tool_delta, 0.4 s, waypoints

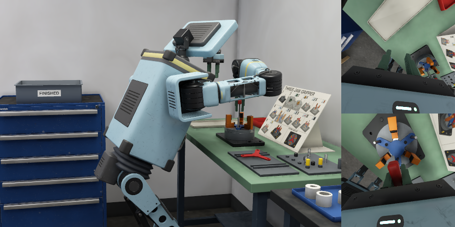R 342 318 2044, 1 100 0, 98 -1 -18, 17. L 240 180 2375, 0 100 0, 78 0 -63, 38. Base. Camera 487, 0 17 99, 100 -1 0

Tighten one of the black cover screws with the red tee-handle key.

R499500504500500575483 L500500500 B500500500
